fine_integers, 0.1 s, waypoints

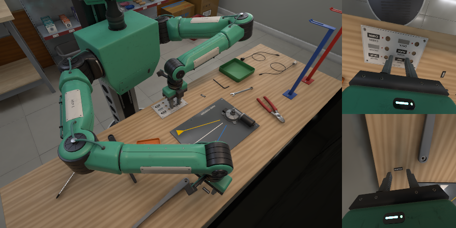R 726 -187 34, 0 1 -100, -100 -4 0, 42. L 368 34 17, 0 0 -100, 16 99 0, 34. Base. Camera 798 -430 694, -45 46 -77, 72 69 -2
72618,-18655,3380,-22627,21668,60,4204,36757,3436,1662,-2445,-31303,-62,3403,0,0,0

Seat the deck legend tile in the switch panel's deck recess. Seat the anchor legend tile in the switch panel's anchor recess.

72638,-18634,3364,-22627,21667,57,4204,36770,3665,1783,-2412,-31339,-82,3403,10,-46,0
